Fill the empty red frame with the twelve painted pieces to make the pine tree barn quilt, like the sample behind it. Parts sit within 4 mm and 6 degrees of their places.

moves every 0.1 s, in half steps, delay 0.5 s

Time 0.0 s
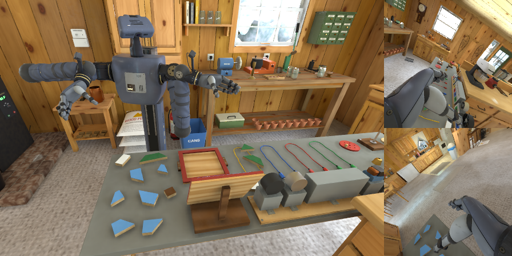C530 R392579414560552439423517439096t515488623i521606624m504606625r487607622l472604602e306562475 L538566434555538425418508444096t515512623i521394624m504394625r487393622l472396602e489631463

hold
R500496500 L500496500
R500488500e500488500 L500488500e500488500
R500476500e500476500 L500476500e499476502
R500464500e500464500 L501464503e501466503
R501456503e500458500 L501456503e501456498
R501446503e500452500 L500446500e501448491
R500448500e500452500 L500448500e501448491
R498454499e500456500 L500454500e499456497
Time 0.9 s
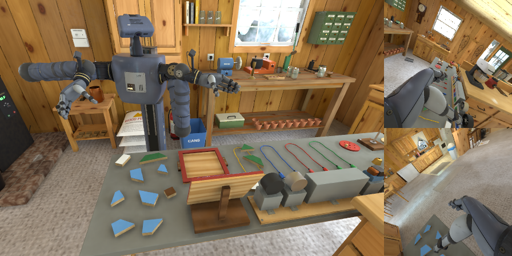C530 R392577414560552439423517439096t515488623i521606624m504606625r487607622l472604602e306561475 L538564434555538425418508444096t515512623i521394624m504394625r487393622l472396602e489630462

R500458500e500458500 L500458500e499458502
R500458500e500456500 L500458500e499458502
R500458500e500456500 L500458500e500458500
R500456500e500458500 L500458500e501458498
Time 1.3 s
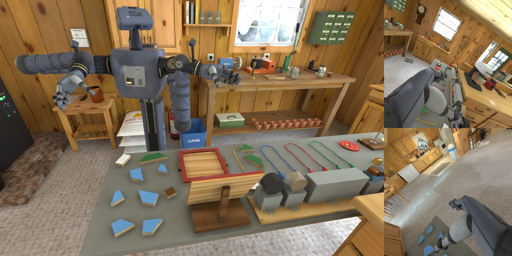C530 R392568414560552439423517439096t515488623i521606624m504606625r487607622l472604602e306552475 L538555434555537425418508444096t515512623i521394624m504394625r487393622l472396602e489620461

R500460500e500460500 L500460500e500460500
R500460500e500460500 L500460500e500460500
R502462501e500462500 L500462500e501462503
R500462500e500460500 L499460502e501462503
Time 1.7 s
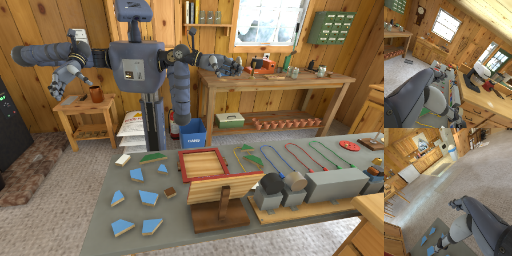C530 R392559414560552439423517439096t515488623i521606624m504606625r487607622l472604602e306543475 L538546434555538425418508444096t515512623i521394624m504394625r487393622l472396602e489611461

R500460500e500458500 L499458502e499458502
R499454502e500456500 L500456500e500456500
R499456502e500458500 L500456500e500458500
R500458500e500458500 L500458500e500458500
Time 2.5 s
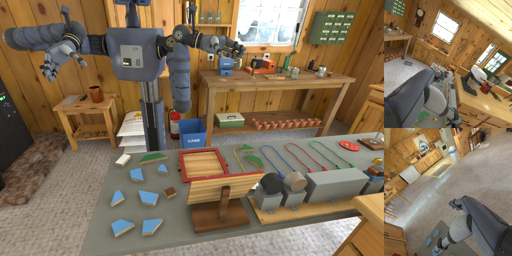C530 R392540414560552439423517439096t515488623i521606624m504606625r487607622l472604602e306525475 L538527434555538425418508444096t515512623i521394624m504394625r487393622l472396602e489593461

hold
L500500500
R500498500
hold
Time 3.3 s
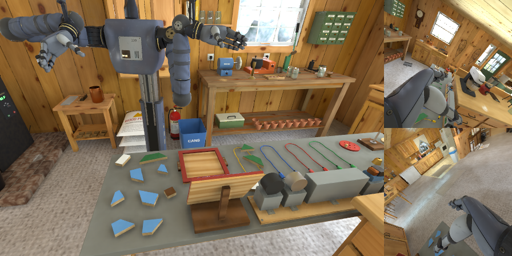C530 R392533414560552439423517439096t515488623i521606624m504606625r487607622l472604602e306516475 L538520434555538425418508444096t515512623i521394624m504394625r487393622l472396602e489585463

B541500501
B530500500
hold
hold
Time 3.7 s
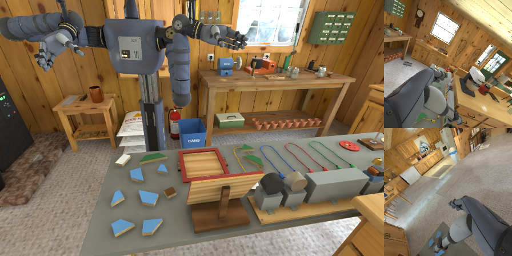C530 R392532413560551439423516438096t515488623i521606624m504606625r487607622l472604602e306516473 L538519433555537425418508444096t515512623i521394624m504394625r487393622l472396602e489585460

hold
hold
hold
hold
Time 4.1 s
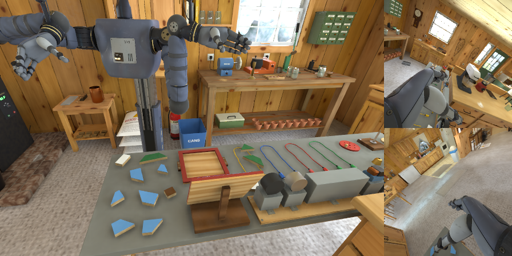C530 R389534393560552440423517439096t515488623i521606624m504606625r487607622l472604602e304516457 L536521413555538426418509444096t515512623i521394624m504394625r487393622l472396602e487585445

hold
hold
hold
hold
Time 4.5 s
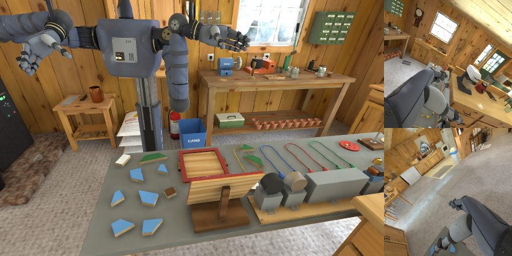C530 R390532398560551439423516438096t515488623i521606624m504606625r487607622l472604602e304515457 L536519418555537425418508443096t515512623i521394624m504394625r487393622l472396602e487584444

hold
R499502497 L499504494
L495516475506504499500
L486530460514512497500e505518522
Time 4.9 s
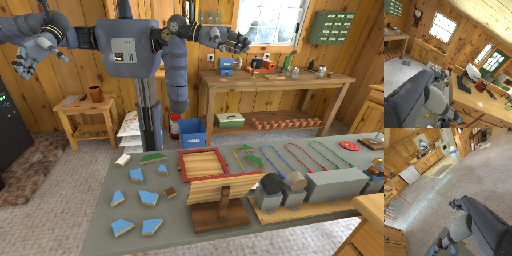C530 R389534394560552439423517439096t515488623i521606624m504606625r487607622l472604602e304516457 L536520414555538426418509444096t515512623i521394624m504394625r487393622l472396602e487585445

L478550450521518497500e511530538
L470578440527524499500e513540554
L462608430533530500500e513546568
L452640428540534505500e515548579
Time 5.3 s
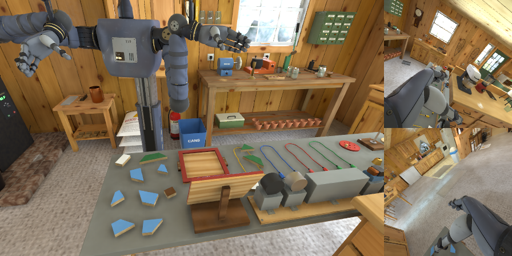C530 R390532397560552439423517438096t515488623i521606624m504606625r487607622l472604602e304516457 L536520416555537425418508444096t515512623i521394624m504394625r487393622l472396602e487585445

L442670438545536508500e517546590
L438692459549536513500e516542599
L438704488551534517500e517534602
R501498503 L440704518550528519500e518526600
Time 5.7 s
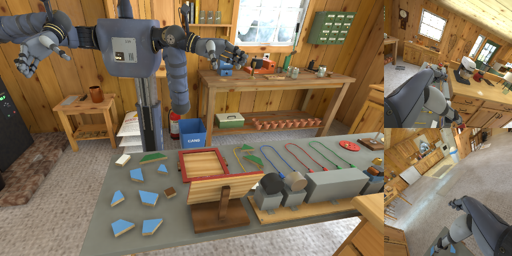C530 R390533396560552439423517438096t515488623i521606624m504606625r487607622l472604602e304516457 L530534404545550425411518459096t515512623i521394624m504394625r487393622l472396602e488591452

L444694542549522520500e517518595
L452672555545518520500e514510584
L460640557537514517500e512506570
L469604554529508514500e511502553
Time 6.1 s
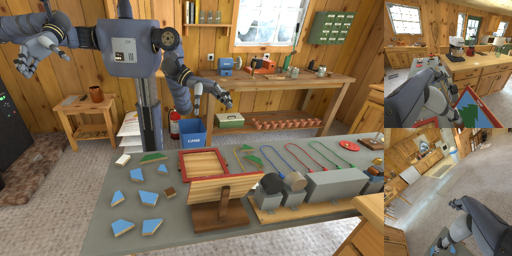C530 R390533395560552439423517439096t515488623i521606624m504606625r487607622l472604602e304516457 L517572393522575438403520490096t515512623i521394624m504394625r487393622l472396602e491600471

L481564540518504509500e507500533
L492530519509502504500
hold
L500500500
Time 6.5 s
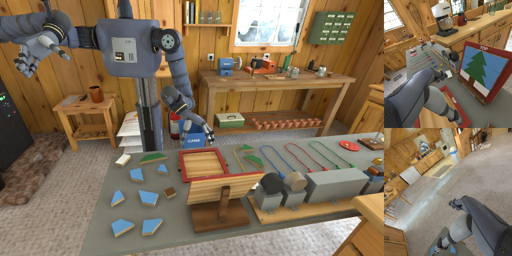C530 R390533396560552439423517438096t515488623i521606624m504606625r487607622l472604602e304516457 L505612403503594465401507510096t515512623i521394624m504394625r487393622l472396602e495605491

hold
hold
L500498500m500502500
Li498500500m500519499r500511501l500502501
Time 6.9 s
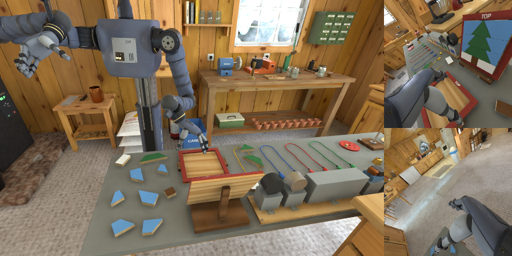C530 R390533396560552439423517438096t515488623i521606624m504606625r487607622l472604602e304516457 L502625410497597476401500513096t515512623i521394624m504394625r487393622l472396602e496605500

Li496500500m500544485r500542494l502524507
Li495500500m502555462r502563467l506554496
Lm502540457r503550448l507561468
Li498500500m502517469l505538455
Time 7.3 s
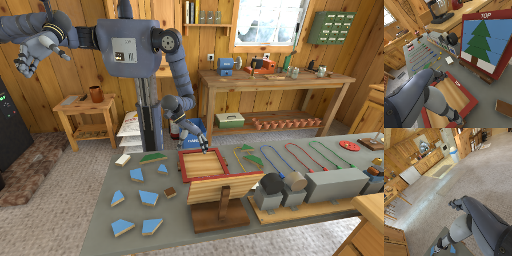C530 R390533396560552439423517439096t515488623i521606624m504606625r487607622l472604602e304516457 L502625410497597476401500513096t515512623i521394624m504394625r487393622l472396602e496605500

Ll501511465
Lm500501494l500500486
Lt500499500i500501500m500500496r500500495l500499494
L496502499500498500500t500491501i500509501
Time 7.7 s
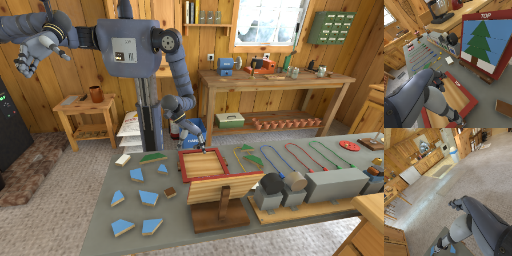C530 R390533396560552439423517439096t515488623i521606624m504606625r487607622l472604602e304516457 L502624410497597476401500513076t515512623i517395624m505448599r488450602l476438605e496605499

L486506500500496500500t500487501i500511501
L459516497500490500500t500486499i500515495
L427528491500484500500t500488493i500514489
L401538487500478500500t500491491i500507493e421512467
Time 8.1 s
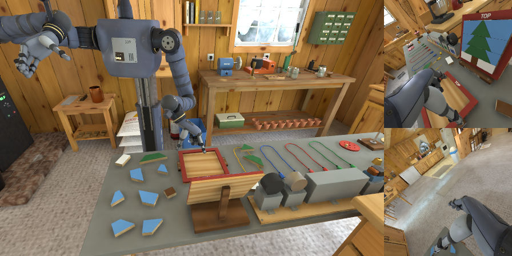C530 R390533396560552439423517438096t515488623i521606624m504606625r487607622l472604602e304516457 L502624410497597476401500513072t515512623i515395624m506456577r490460571l478462563e496605499

L389544487500474500500t500496494i500503493e410506465
L383546488500472500500t499497494i499501497e403500462
L382546487500472500500t500496499i500504499m500500499r500499499l500500499e414494456
L382546487499472502500t500499498i500501500r500499500e441488440
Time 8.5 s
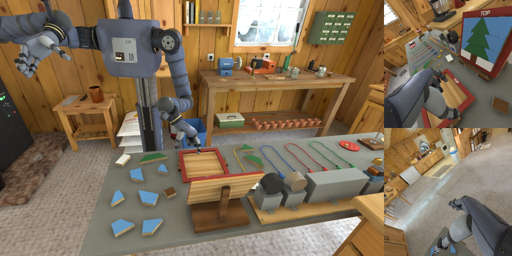C530 R390533396560552439423517439096t515488623i521606624m504606625r487607622l472604602e304516457 L496627410498597476400500508048t515497623i516412622m506456575r490460566l478461560e493606498

L383548488501472503500t500500498e459482428
L391550488502472501500i500499499l501500500e455478427
L398550488502474501500e446472433
L422542492501482503500e459474446
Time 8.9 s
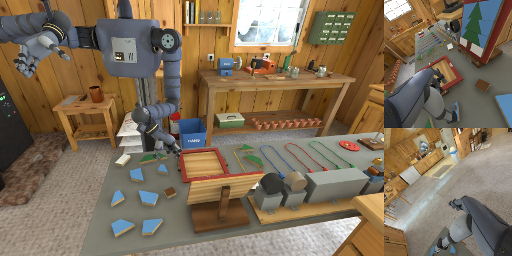C530 R389533396560552439423517439096t515488623i521606624m504606625r487607622l472604602e304516457 L472636407503597476401500489038t515489614i515418613m506456575r490460566l478461560e474607491

L453530495499490502500e481482464
L481518500499494502500e497490479
L494508501e506496487
hold
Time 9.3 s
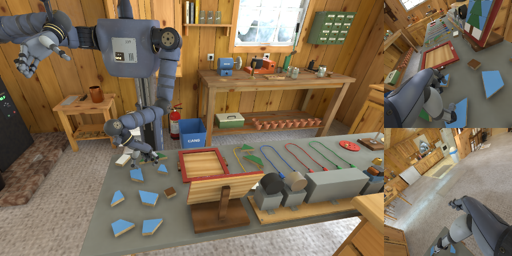C530 R390533396560552439423517439096t515488623i521606624m504606625r487607622l472604602e304516457 L448647404508597477405501469036t515489612i515418613m506456574r490459566l479461559e462604477

L502502501
hold
hold
hold
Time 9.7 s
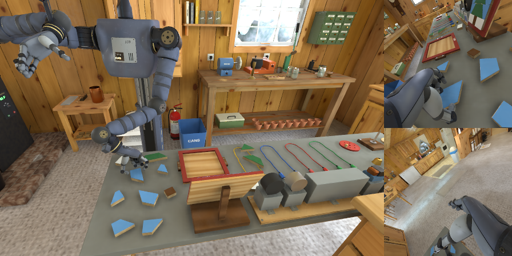C530 R389533396560552439423517439096t515488623i521606624m504606625r487607622l472604602e304516457 L439652403510597477408500461037t515489612i515418613m506456574r490459566l479461559e456600469

L503502499
L501510498
L501520498502500501500e504496491
L498524499e506496487
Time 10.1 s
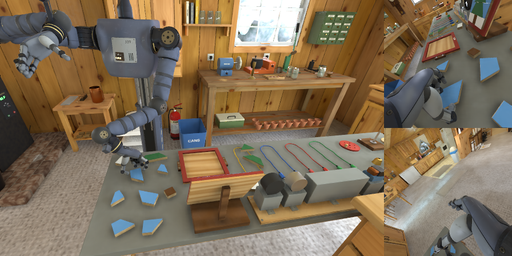C530 R389533396560552439423517439096t515488623i521606624m504606625r487607622l472604602e304516457 L439652403509597477408500461037t515489612i515418613m506456574r490459566l479461559e457599468

L501522498e507496490
L500512500e503498495
hold
hold
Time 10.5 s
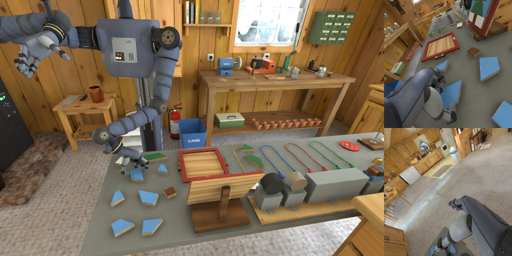C530 R390533396560552439423517439096t515488623i521606624m504606625r487607622l472604602e304516457 L439653403509597477408500461037t515489612i515418613m506456574r490459566l479461559e457599468

hold
L500500500t501495494i501505494
hold
Lt501496496
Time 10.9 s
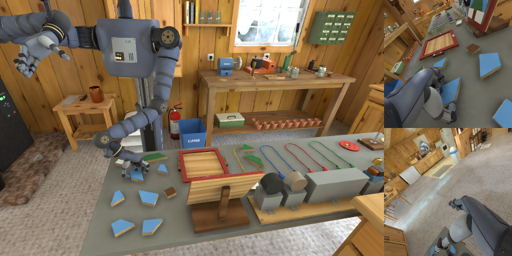C530 R390533396560552439423517439096t515488623i521606624m504606625r487607622l472604602e304516457 L439658403509597478408500461037t515489612i515418613m506456574r490459566l479461559e458599466

Lt500496499i500504499
Li500503499r500500499
Lm500500498r500500498l500499499
L500496500t501495499i501504499r500500497l500499498
L500488500m500500498
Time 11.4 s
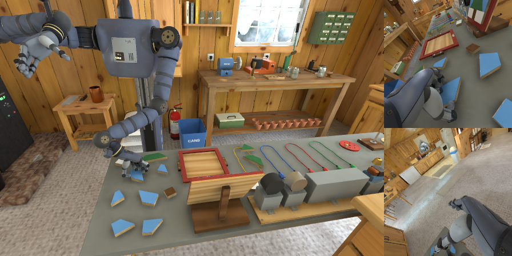C530 R390533396560552439423517439096t515488623i521606624m504606625r487607622l472604602e304516457 L439658403509597478408500461029t516484607i516423607m506456574r490459566l479461559e458599466

L503472499500504500500m500500498r500500498l500500498
L509452501500506500500t500494499i501506499m500500498r500500498e491512528
L538448504500520500500m500500497l500500498e513524549
L577460510501538498500t500493498i501507498r500499498e577532553
L612478511499558497500t500492498i500508498m500500498r500499498l500499498e641528554
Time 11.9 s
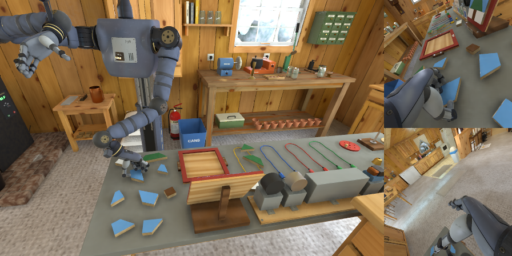C530 R390533396560552439423517439096t515488623i521606624m504606625r487607622l472604602e304516457 L439657403509597478408499461028t516482607i516424607m506456572r490459564l479460558e458599466

L630492513498570499500t500491498m500500498r499499498e674512564
L636500515500574500500i501510497m500500497r499499498l500499498e688488571
L636500515500574500500t500490497r500499498e692460571
L634498514500576500500i502511496m500499498r500499498l500500498e692428569
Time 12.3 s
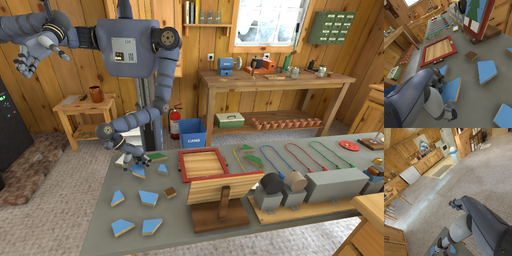C530 R389533395560552439423517438096t515488623i521606624m504606625r487607622l472604602e304516457 L442649403506597478405499468027t516482607i517424608m506456570r490459562l479460556e460601471

L635498512500576500500t500489497m500499498r500499498l500499498e687396561
L637498511499574502500r500500498e673366549
L638500512499574502500m500500498r500500498e652340531
L635500510497574501500e623326506
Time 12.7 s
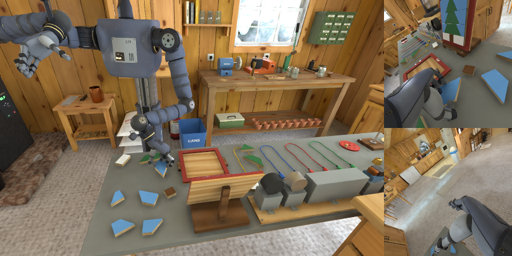C530 R390533396560552439423517438096t515488623i521606624m504606625r487607622l472604602e304516457 L471646406494597477402500522027t516482607i516424608m506456566r490458559l478459554e494604484

L632500507499572502500
L618502506500566500500
L597512506500554500500
L568518506499536502500
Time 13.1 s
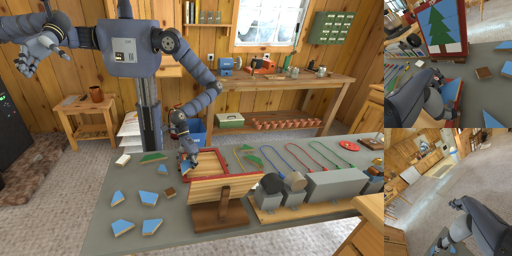C530 R390533396560552439423517438096t515488623i521606624m504606625r487607622l472604602e304516457 L499646409483597483429499570028t516482607i516423608m506455564r490457557l478458551e532583497

L535514501497516501500
L510510499
hold
L498500499500500500500
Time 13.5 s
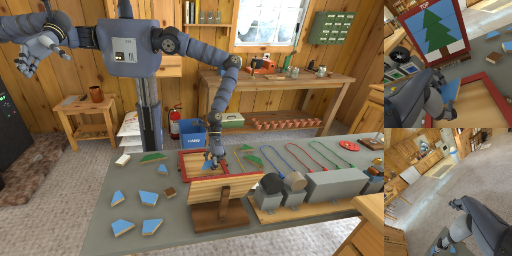C530 R390533396560552439423517438096t515488623i521606624m504606625r487607622l472604602e304516457 L525647411477597494472499596028t516482607i516423608m506455563r490457556l478458551e552550495

hold
L500500500
hold
hold
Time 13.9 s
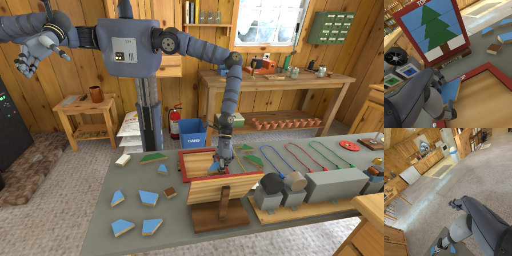C530 R390533396560552439423517439096t515488623i521606624m504606625r487607622l472604602e304516457 L531650412476597496483500599028t516482607i516423608m506455563r490457556l478458551e553546491

hold
L502500501499502504500
L503502502497502508500
hold
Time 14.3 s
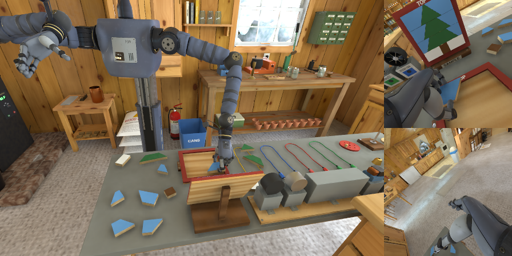C530 R390533395560552439423517439096t515488623i521606624m504606625r487607622l472604602e304516457 L531650412476597496483500599028t516482607i516423608m506455563r490457556l478458551e553546491

L501504503499500504500
L502508501
L500514500499500502500
L498518499
L500518500
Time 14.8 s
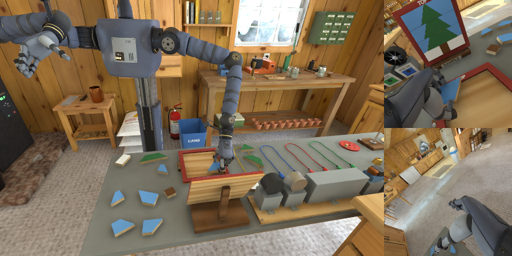C530 R390533396560552439423517439096t515488623i521606624m504606625r487607622l472604602e304516457 L532651412473596495484500599028t516482607i516423608m506455563r490457556l478458551e553546491

L503514499
L504508498
L504502498
hold
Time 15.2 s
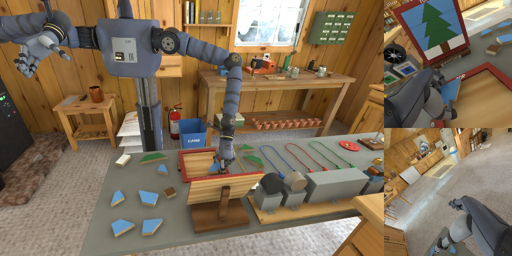C530 R390533396560552439423517439096t515488623i521606624m504606625r487607622l472604602e304516457 L532652412471596495484500599028t516482607i516423608m506455563r490457556l478458551e552548491

L503500499
hold
hold
L503502499t499492498i501509498
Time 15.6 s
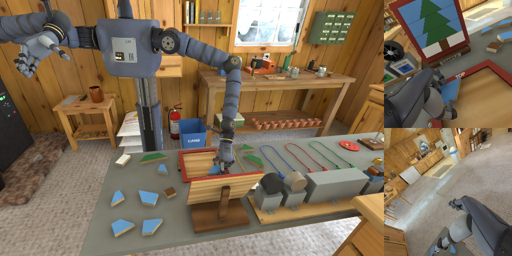C530 R390533396560552439423517439096t515488623i521606624m504606625r487607622l472604602e304516457 L532656412471596495484501599028t517482607i516423608m506455563r490457556l478458551e552551490

Lt499497499i500503499
L503500499t500501500i500499500
L503498499t500502500i500497500
L500490500t499504503i499496503
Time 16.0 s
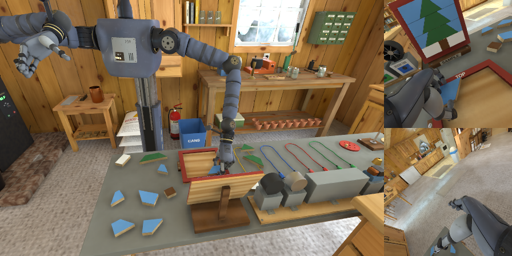C530 R389533396560552439423517439096t515488623i521606624m504606625r487607622l472604602e304516457 L532656412471596495484501599028t517482607i517423608m506455563r490457556l478458551e552551490

L493480500500502500500t499504503i499496503m500500502r500501501l500501501
L471464500499504502500i499498502m500501506r500501504l500500503
L445454500501506503500l500501504
L416464497501512503500t499500500m500500506r500501507
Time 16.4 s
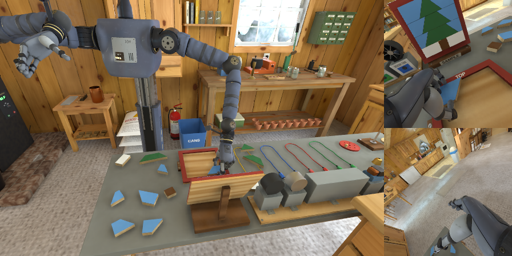C530 R389533396560552439423517439096t515488623i521606624m504606625r487607622l472604602e304516457 L532656412471596495484501599028t517482607i517424608m506455563r490457556l478458551e551551490

L394478490499514504500m500500506r500501505l501503504
L382492482500516507500r500501505l501502503
L382498473500516507500r500500502l501501503
L384500458500516507500m500500501
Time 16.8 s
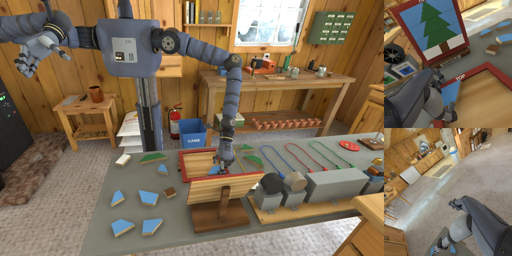C530 R390533396560552439423517438096t515488623i521606624m504606625r487607622l472604602e304516457 L530652411471595495485501599034t516487610i516419611m506456565r490458558l478459552e553548491

L386500447501516506500r500500501l500500502
L392498431501514506500l500500501
L392500420500514507500
L395502405500516507500
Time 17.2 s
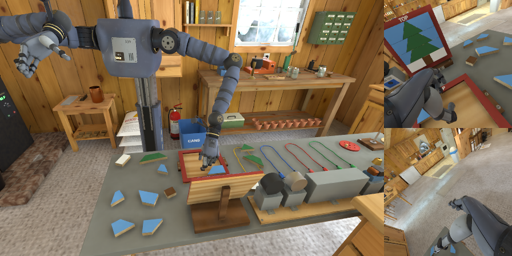C530 R390533396560552439423517439096t515488623i521606624m504606625r487607622l472604602e304516457 L509646410467594498495500600034t515487610i515419611m506456573r490460565l478461557e552549488

L398506397501516506500e424524390
L411518403499512504500e418518396
L428528420501510503500e419516416
L459526449499506502500e442514450
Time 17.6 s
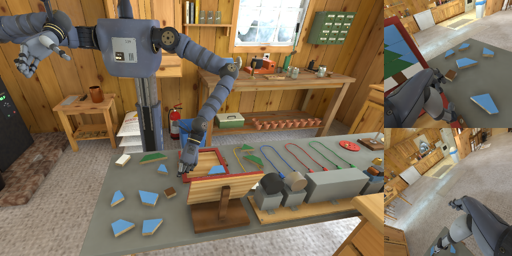C530 R390533396560552439423517439096t515488623i521606624m504606625r487607622l472604602e304516457 L485646399463593502506500600034t515487610i515419611m506456574r490460566l478461560e545559476

L484514477
L501508496
hold
hold
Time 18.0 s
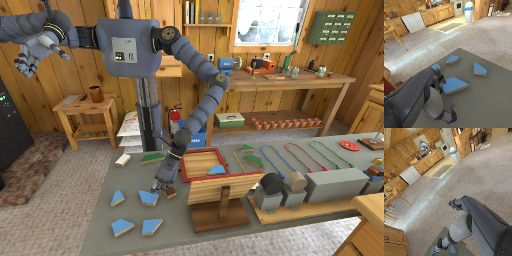C530 R390533396560552439423517439096t515488623i521606624m504606625r487607622l472604602e304516457 L463649379459591508517500599034t515487610i515419611m506456574r490460566l478461560e529565455

hold
hold
hold
L501500503
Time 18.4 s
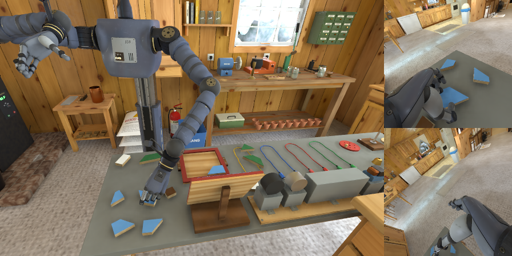C530 R389533395560552439423517439096t515488623i521606624m504606625r487607622l472604602e304516457 L457652372459591509520500598034t515487610i515419611m506456574r490460566l478461560e521567448

hold
hold
L500510500t500502502i500499502
L502520501
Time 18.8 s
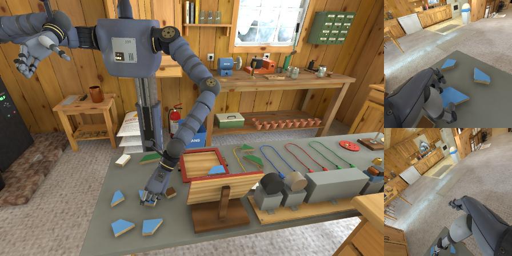C530 R390533395560552439423517439096t515488623i521606624m504606625r487607622l472604602e304516457 L458652372459591508520500598034t515487610i515419611m506456574r490460566l478461560e521567448

L501524503500502500500i500499502
L500522500
hold
L500504500
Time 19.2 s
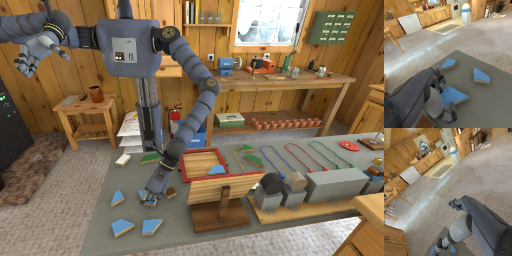C530 R390533396560552439423517439096t515488623i521606624m504606625r487607622l472604602e304516457 L458653372459591508520500598034t515487610i515419611m506456574r490460566l478461560e521567448

hold
hold
Lt501495494i501505494
hold
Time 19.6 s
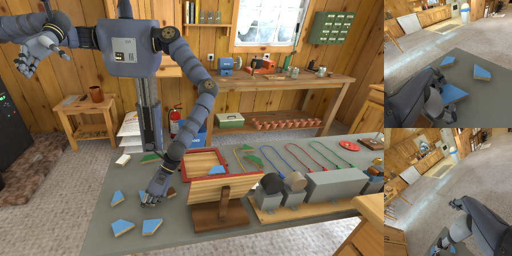C530 R390533396560552439423517439096t515488623i521606624m504606625r487607622l472604602e304516457 L458656373459591509521500598037t515489612i515418613m506456574r490460566l478461560e519570448

Lt501495496i501504496
Lt500496499i500504499
Lt500496499i500504499m500500499r500500499l500500499
Lm500500498r500500498l501500498
L502496501t500495499i500504499r500500497
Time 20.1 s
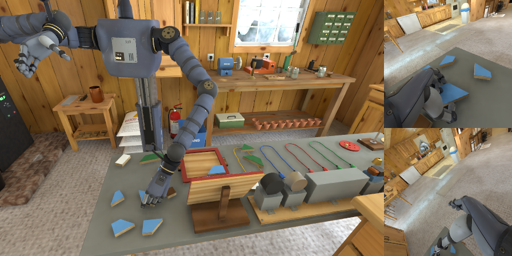C530 R390533396560552439423517439096t515488623i521606624m504606625r487607622l472604602e304516457 L458658373459591508521500598032t516485609i516421610m506456574r490460566l478461560e519570448

L502486501i501506499m500500498l500499498
L501468506500504500500t500495499m500500497r500500497l500499498
L502448511500508500500t500494499i501507498
L508450524500518500500t501493499i501508498m500500497r500499498l500500498
L515468543500532500500t501492498r500499498l500499498
L517484554502540501500t501491498i501509497m500500498r500499498
